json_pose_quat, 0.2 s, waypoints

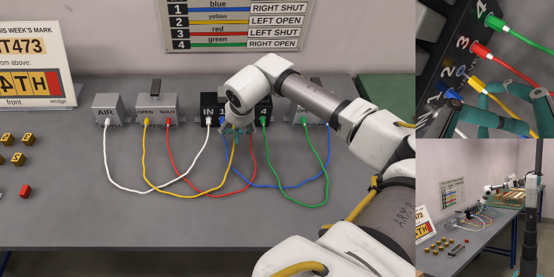R 620 -342 899, 38 -5 -92, -91 12 -39, 35, tips 0 53 154, 8 3 199, -9 2 200. Base. Camera 40 -193 1594, 62 -7 -78, -13 -99 -2
{"arm": {"position": [0.620, -0.342, 0.899], "rotation": [0.132, -0.646, 0.737, -0.147], "gripper": 0.035, "thumb": [0.000, 0.053, 0.154], "index": [0.008, 0.003, 0.199], "middle": [-0.009, 0.002, 0.200]}, "base": [0.000, 0.000, 0.000]}

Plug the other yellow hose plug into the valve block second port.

{"arm": {"position": [0.629, -0.344, 0.899], "gripper": 0.019, "thumb": [0.000, 0.053, 0.155], "index": [-0.002, 0.002, 0.196], "middle": [0.002, 0.001, 0.196]}}
